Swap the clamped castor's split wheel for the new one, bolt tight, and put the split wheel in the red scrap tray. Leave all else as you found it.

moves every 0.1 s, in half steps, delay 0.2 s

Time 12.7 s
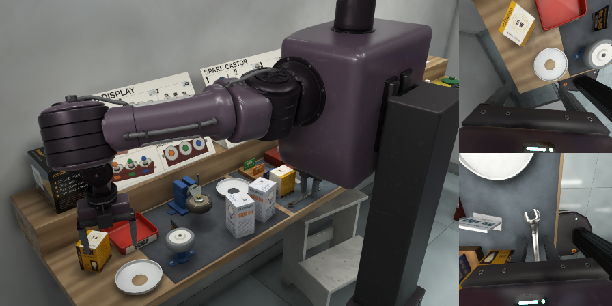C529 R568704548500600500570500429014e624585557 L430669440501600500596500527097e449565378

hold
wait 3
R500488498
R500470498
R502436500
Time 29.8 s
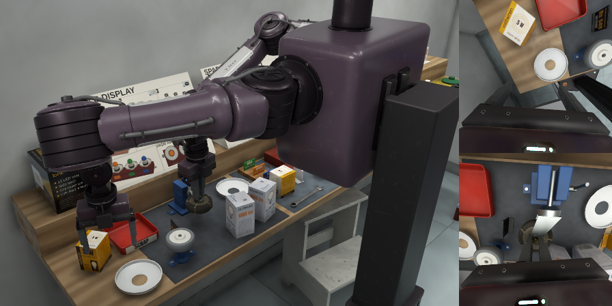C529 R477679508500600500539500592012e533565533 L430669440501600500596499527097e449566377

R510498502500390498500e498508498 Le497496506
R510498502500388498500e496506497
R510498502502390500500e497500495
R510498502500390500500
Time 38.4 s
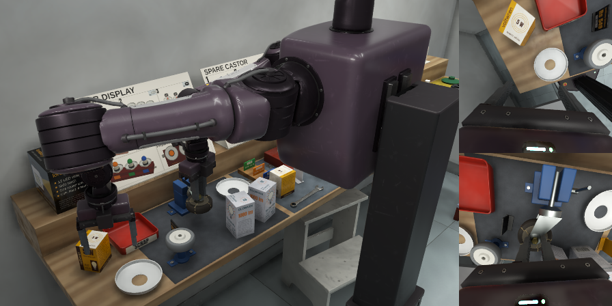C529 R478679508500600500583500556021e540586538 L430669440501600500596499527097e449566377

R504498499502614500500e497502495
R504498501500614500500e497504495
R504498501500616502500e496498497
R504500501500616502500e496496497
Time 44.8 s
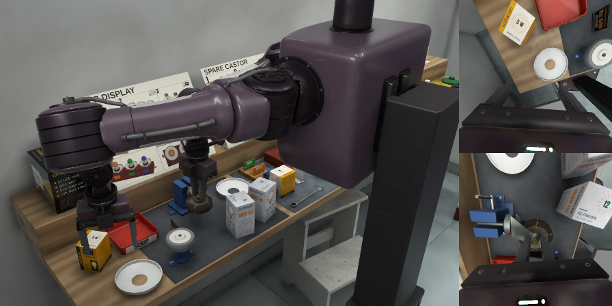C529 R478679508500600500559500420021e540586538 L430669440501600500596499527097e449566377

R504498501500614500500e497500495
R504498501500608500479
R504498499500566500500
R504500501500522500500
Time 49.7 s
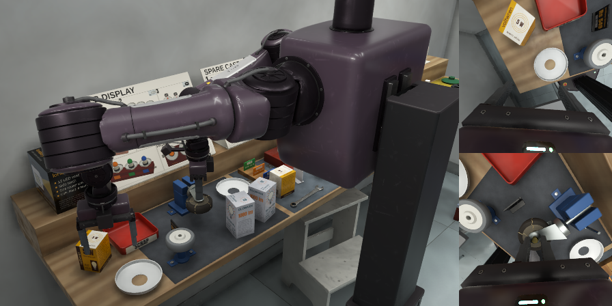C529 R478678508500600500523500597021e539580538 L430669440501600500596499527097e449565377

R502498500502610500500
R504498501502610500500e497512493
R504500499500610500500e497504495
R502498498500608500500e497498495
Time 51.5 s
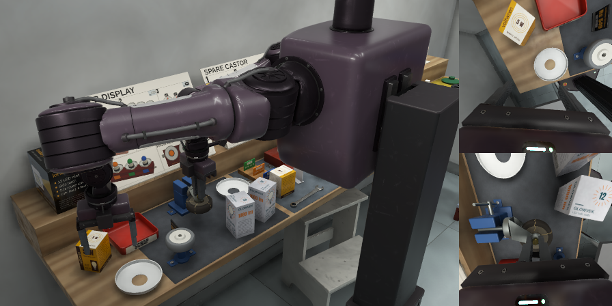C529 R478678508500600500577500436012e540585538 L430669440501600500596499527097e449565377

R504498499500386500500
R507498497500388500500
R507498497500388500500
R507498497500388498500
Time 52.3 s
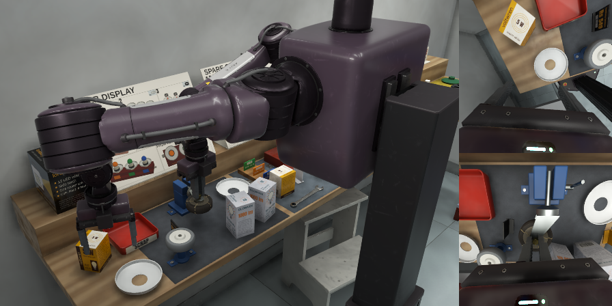C529 R477678508500600500544500590012e535570536 L430669440501600500596499527097e449565377

R510498500502386498500e485474481
R510498502502388498500e492492488
R510498502500388498500e495498495
R510498502500388498500e496504497
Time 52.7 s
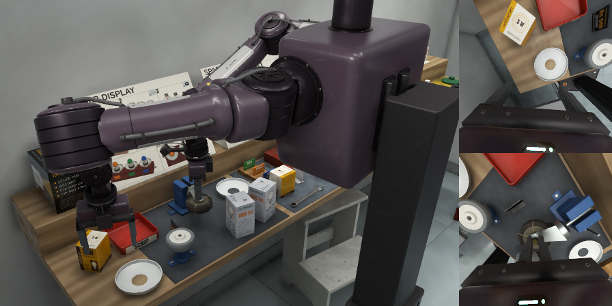C529 R477678508499600500460500592012e533564533 L430669440501600500596499527097e449565377

R510498504500388498500e496504497
R510498504500388498500e496502497
R510498504502396498500e495500495
R510496504502436498500e496504497
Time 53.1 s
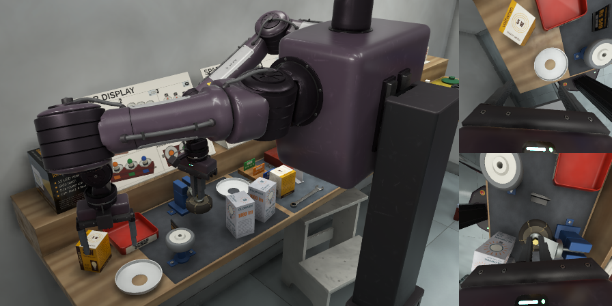C529 R477678507500600499408500540012e533564533 L430669440501600500596499527097e449566377

R507494505e498506500
R507496505500498498500e498508500
hold
hold
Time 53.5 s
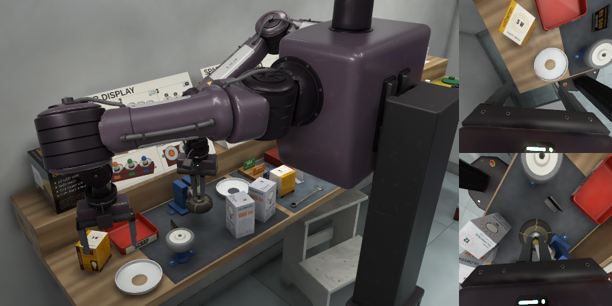C529 R477677507500600499401500512012e534565534 L430669440501600500596499527097e449565377

R508476503 L520498524
R508454503 L540500551
R508444503 L557500581
R513444506 L571502597500500502500e470498590
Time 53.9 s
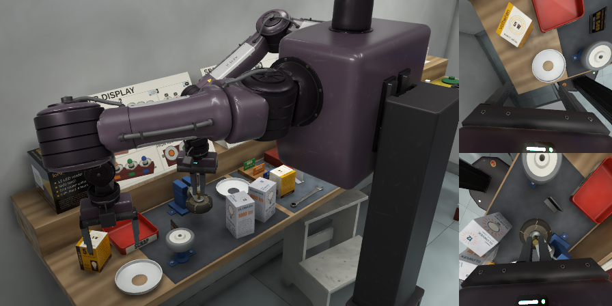C529 R477673507500600500401500512012e535562535 L433669445501600500596499527097e447565381

R540448517500500498500e504480501 L576502604e474498605
R570456530500498500500e550462549 L578504605e481504610
R598462541500498502500e574464567 L576504604e491512612
R614464548500496502500e588464568 L577504607502500500500e501512616
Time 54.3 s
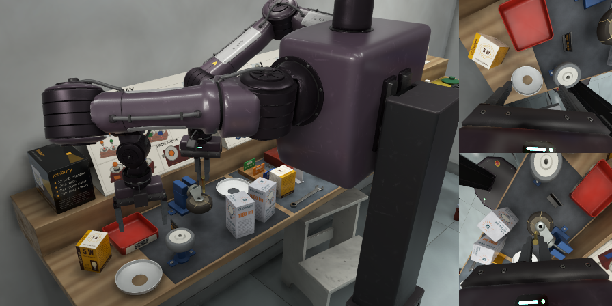C529 R485662511501600500401501512012e542553541 L449670467500600499596500527097e442566403

R621474549500496500500e592470558 L576508604
R621482549500496498500 L574508602
R621492551 L572510600
R617504550500496500500 L569512595
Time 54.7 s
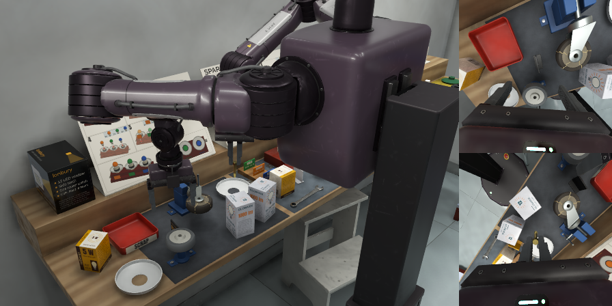C529 R514656523500600501400500508012e563546555 L467672493500600500596500527097e444569429

R610526545500496500500e613538542 L554514574
R597546539e607578537 L536516549
R567554526500498498500e573578523 L516510523
R533550512e527550509
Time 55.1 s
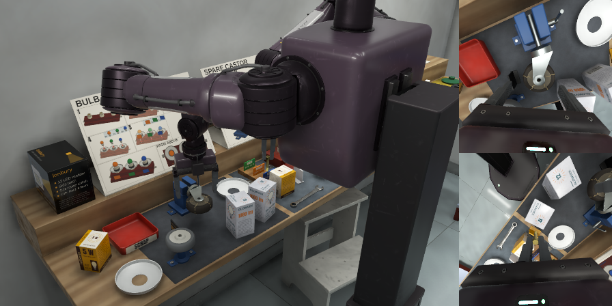C529 R537663533500600500400500506012e589553564 L478676508500600500596500527097e451573446

R508528501e502522502
hold
R498498498502500500500
hold
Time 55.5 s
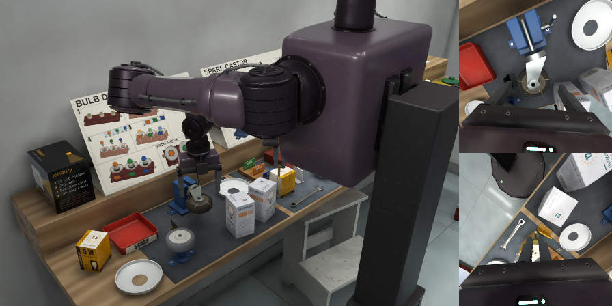C529 R539669534501600500400501506012e593560565 L478676508500600500596500527097e452574447

L504498499
hold
hold
hold
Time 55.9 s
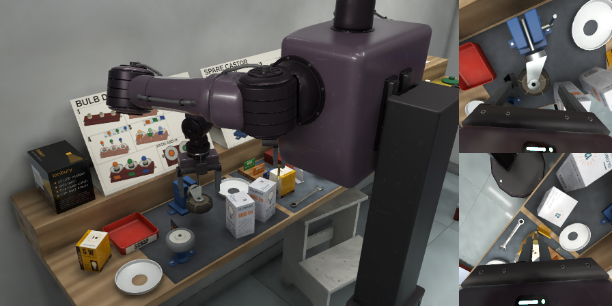C529 R539669534500600501400500506012e593560565 L478676508500600500596500527097e452574447

R497498495 L497500495
R495498493 L497500495
R497498493 L497500495
hold
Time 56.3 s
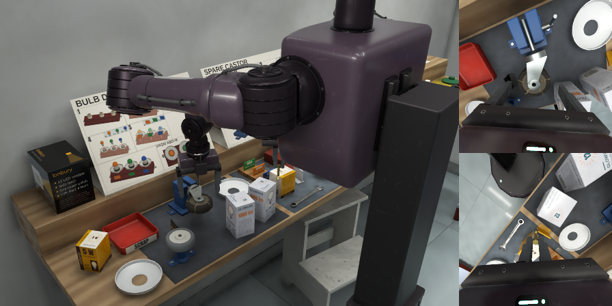C529 R539669534501600501400500506012e592560565 L478676508500600500596500527097e452574447

hold
R500498498
L501502496
L499516496
L497532495
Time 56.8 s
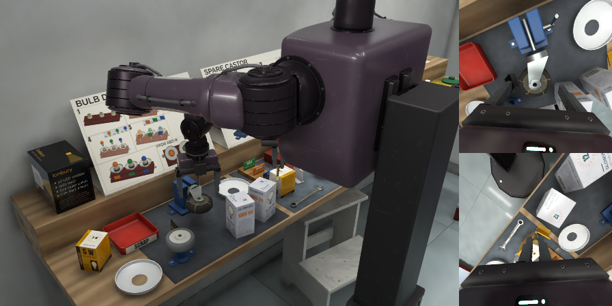C529 R538669534501600501400500506012e592560565 L477676508500600500596500527097e452574447

L499542496
L499544496
L501532496
L501518496
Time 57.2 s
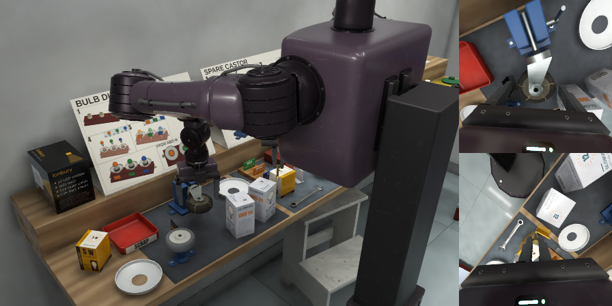C529 R538669534501600501400500506012e592560565 L477685508500600500596500527097e453579448

hold
hold
L502498498500500500460
L500500498500500500460
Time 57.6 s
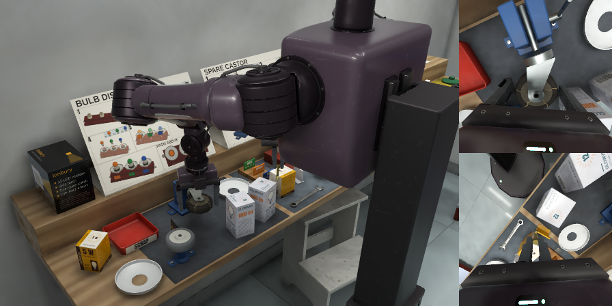C529 R538669534500600501400500506012e592560565 L477688508500600500596500527097e453580448

L500500498500500500460
hold
L501498496500500500460
L501498496500500500460
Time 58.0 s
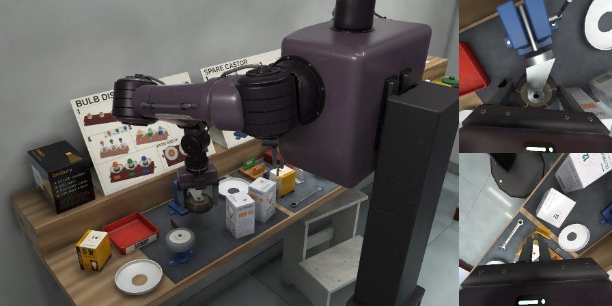C529 R538669534501600501400500506012e592560565 L477688508500600500596500527079e454580448

L501498496500500500490
L500498498500500500490
L500498498500500500490
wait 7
L502496498
hold
hold
hold
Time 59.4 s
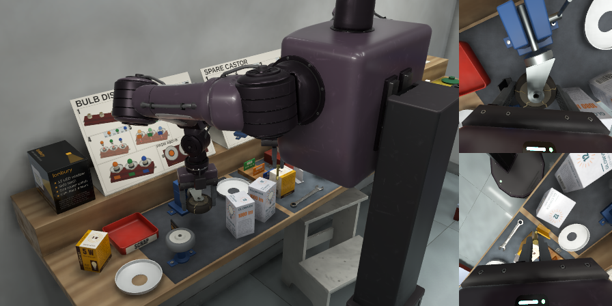C529 R538669534501600501400500506012e592560565 L477687508500600500596500527079e454580449

L508498477
L513498458
L513498449
L513498447
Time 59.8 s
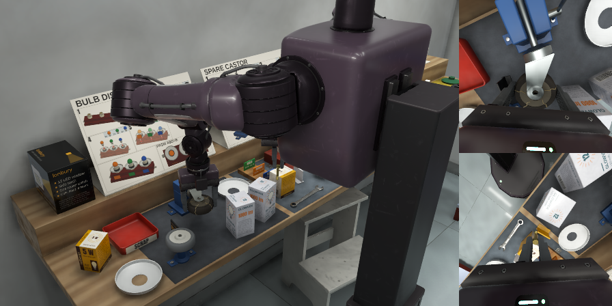C529 R538669534501600501400500506012e592560565 L479687502500600500596500527079e452580446

L515498448
L510494451
L486468465e481472466
L452442482500502500500
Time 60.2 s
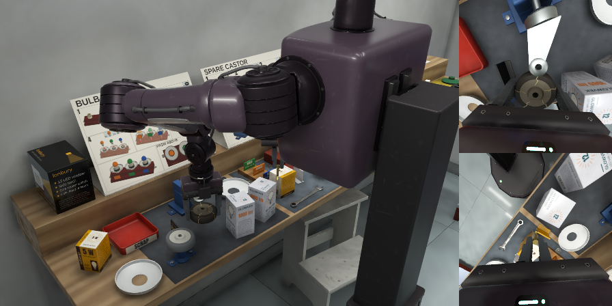C529 R538669533501600501400500506012e592560565 L481686492500600500596500527079e448580438

L412452491500504500500
L381482494500506500500
L367508498500506500500
L368524500502506500500
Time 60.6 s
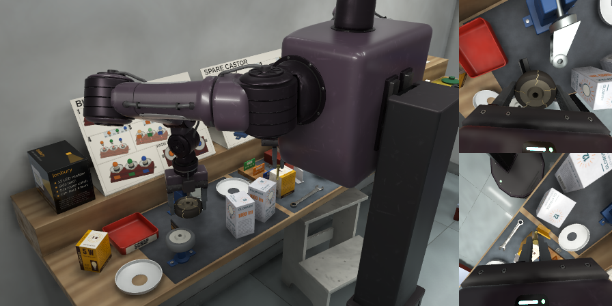C529 R538669533500600501400500506012e592560565 L463679491500600500597500524079e444572429

L374536501502506500500
L384542501500506500500
L413540501500504502500
L445534501502502502500
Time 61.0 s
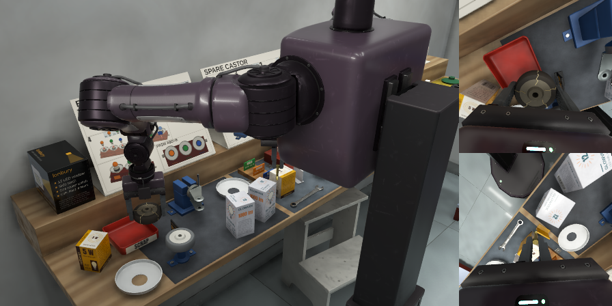C529 R538669533501600501400501506012e592560565 L432688491501600500598499520079e445575430

L476518500502502502500
hold
L502496498
hold
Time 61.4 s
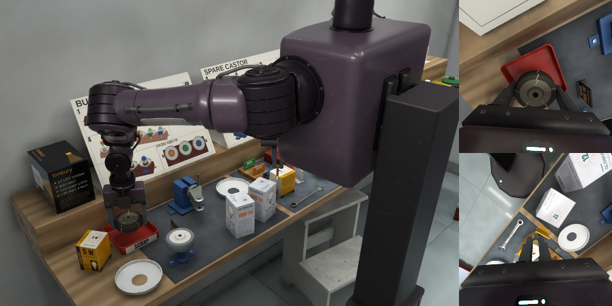C529 R538669533501600501400501506012e592560565 L427692492500600500598500519079e446578433

hold
hold
L504498499
L504500501
hold
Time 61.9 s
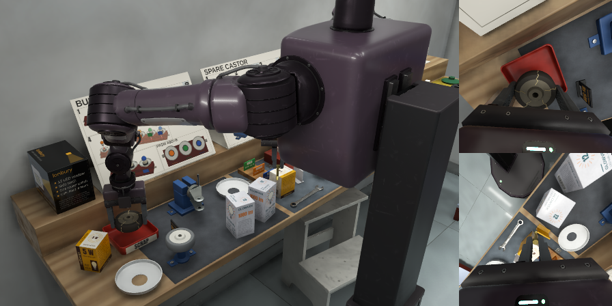C529 R538669533501600501400501506012e592560565 L427691492500600500598500519079e446578433

hold
hold
L499510504
L498526512
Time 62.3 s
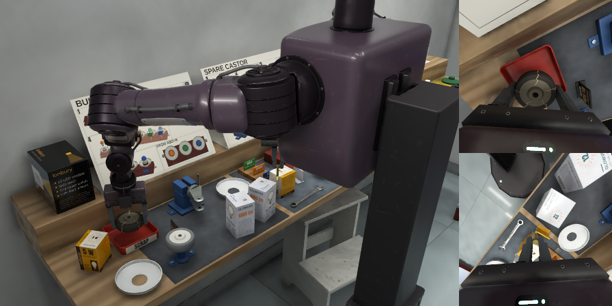C529 R538669533501600501400501506012e592560565 L428692492500600500598500519079e446578433

L499540508
L502542502
L502532498500500500500
L501516496
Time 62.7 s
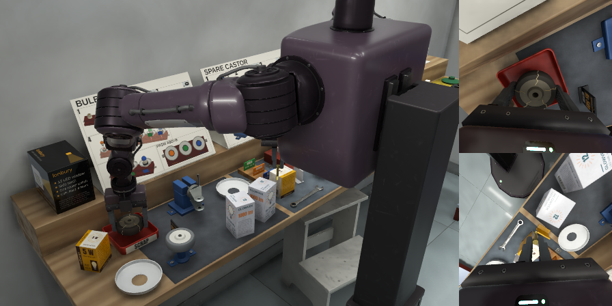C529 R538669534501600501400501506012e592560565 L427699494500600500598500519079e449584438

L500504498
hold
hold
L503498496
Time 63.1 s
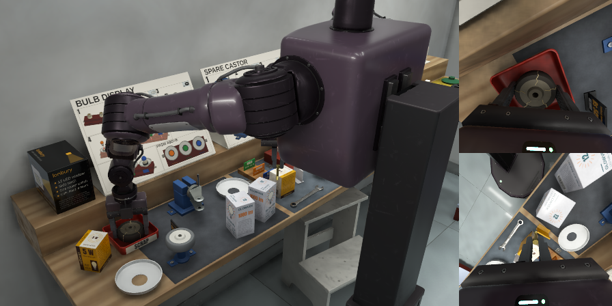C529 R538669533501600501400500506012e592560565 L427702494500600500598500519079e450586439

hold
L503498496500500500510
hold
hold
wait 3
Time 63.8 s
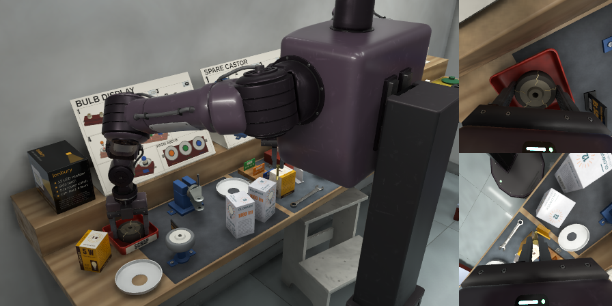C529 R538669533501600501400500506012e592560565 L427702494500600500598500519089e450586439

L500492498
L500466498
L505436497500500500504
L525426486500498500500e479444468
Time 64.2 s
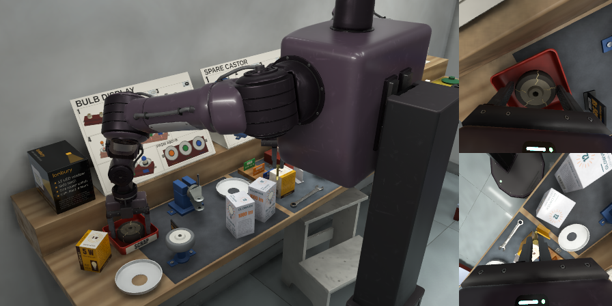C529 R538669534501600501400501506012e592560565 L427698494500600500598500519089e449584438

L547430472500496500506e477446457
L568442457500496500500e479460446
L586456448500496500500e483476442
L595468443500494500500
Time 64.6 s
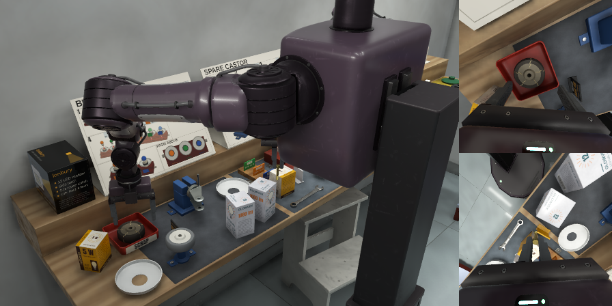C529 R538669533501600501400501506012e592560565 L438684487499600500598500521095e444572427

L597476443500494500500
L595484445498494498500
L588494448498494498500
L568504459
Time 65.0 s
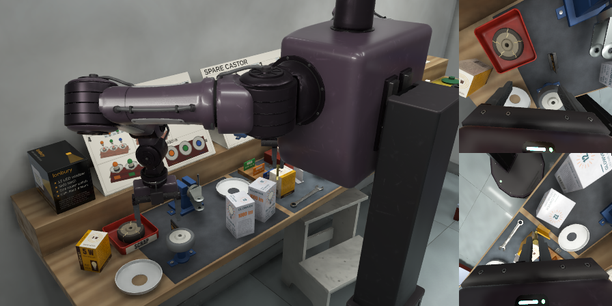C529 R538669533501600501400500506012e592560565 L456679476499600500597500525095e442570415

L545510473500498500500
L522508488
hold
hold
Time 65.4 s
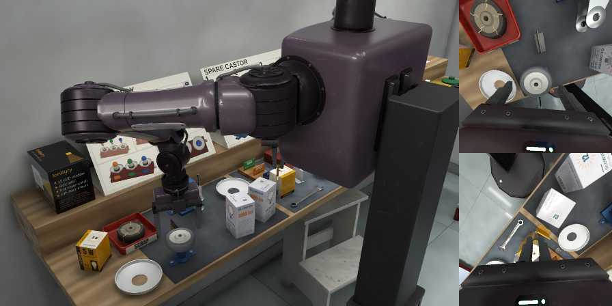C529 R538669533501600501400500506012e591560565 L467681470499600500596501527095e442572412

hold
L502498498
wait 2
L500512500
L498528500
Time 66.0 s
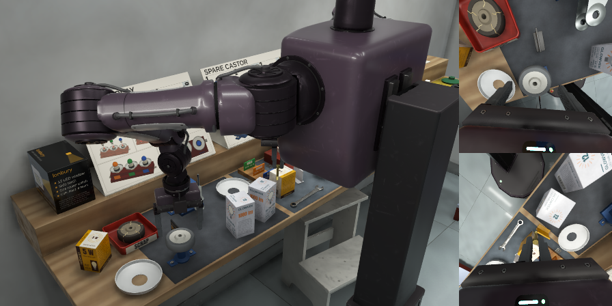C529 R538669533501600501400501506012e591560565 L467681470500600500596500527095e442572412

L498540498498500498500
L500542498
L502532498
L502518498e502506513
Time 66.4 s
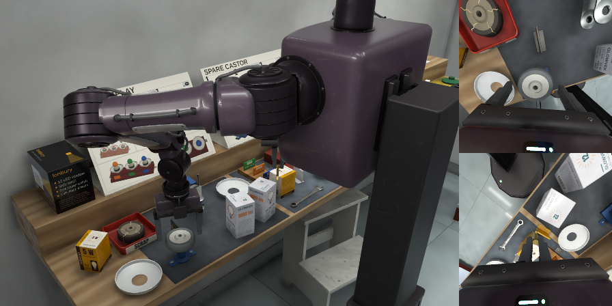C529 R538669533501600501400501506012e591560565 L466687470501600499596499527095e442576415

hold
L502500498
hold
L500500498502500500460
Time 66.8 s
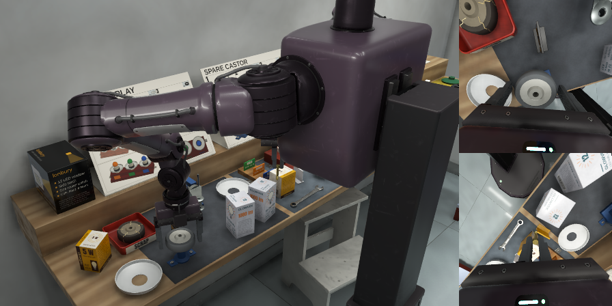C529 R538669533501600501400500506012e591560565 L466691470501600499596499527095e442577416

L500498498502500500460
L502498498500500500460
L500498498500500502460
L500500498500500502490
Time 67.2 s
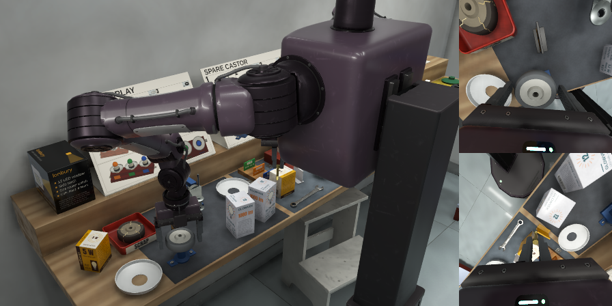C529 R538669533501600501400501506012e591560565 L467691470501600500596499527081e442577415

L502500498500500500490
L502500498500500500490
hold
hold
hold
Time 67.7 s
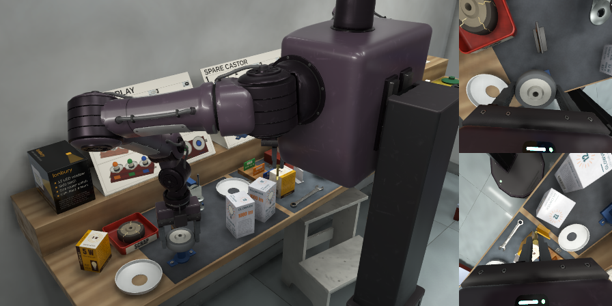C529 R538669533501600501400501506012e591560565 L467691470500600500596500527079e442577415

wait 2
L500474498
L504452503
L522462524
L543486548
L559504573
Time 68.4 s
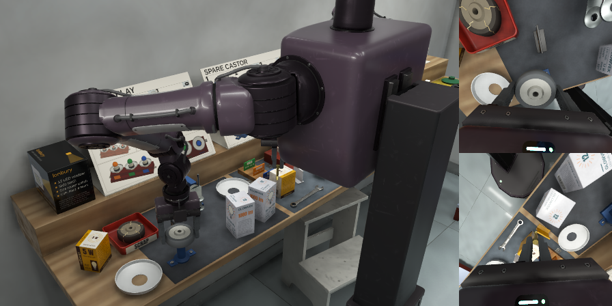C529 R538669533501600501400501506012e591560565 L467685471500600500596500527080e442574416

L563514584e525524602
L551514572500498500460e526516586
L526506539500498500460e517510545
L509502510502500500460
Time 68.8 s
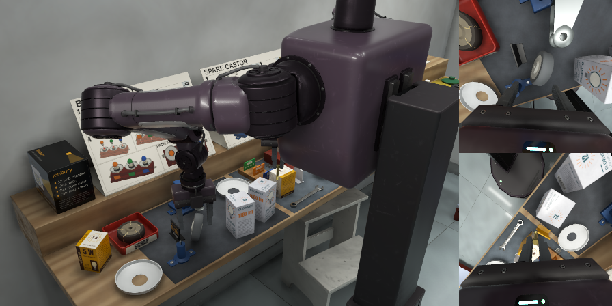C529 R538669534501600501400501506012e591560565 L479687487500600500596500527069e447578435

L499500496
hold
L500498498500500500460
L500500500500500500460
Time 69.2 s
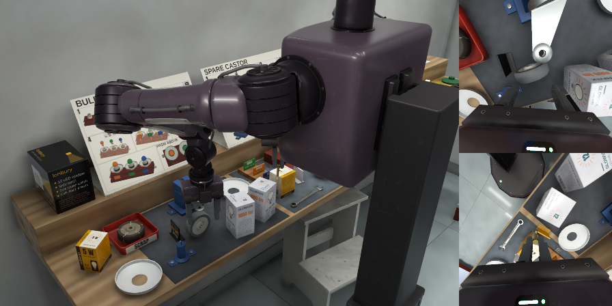C529 R538669533501600501400500506012e592560565 L481687490500600500596500528045e448579436

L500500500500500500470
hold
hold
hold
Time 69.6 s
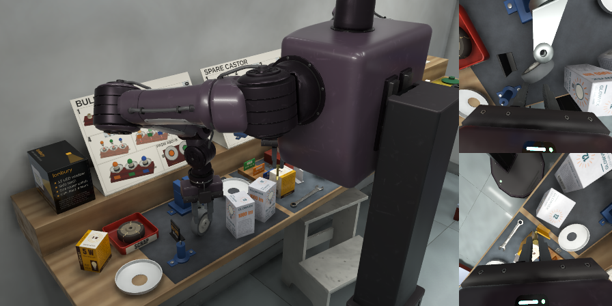C529 R538669534501600501400500506012e592560565 L481687490500600500596500528015e448579436

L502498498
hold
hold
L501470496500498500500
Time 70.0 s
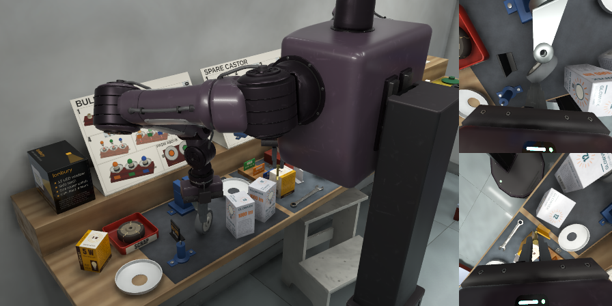C529 R538669533501600501400501506012e592560565 L481687490500600500596500528000e448579436

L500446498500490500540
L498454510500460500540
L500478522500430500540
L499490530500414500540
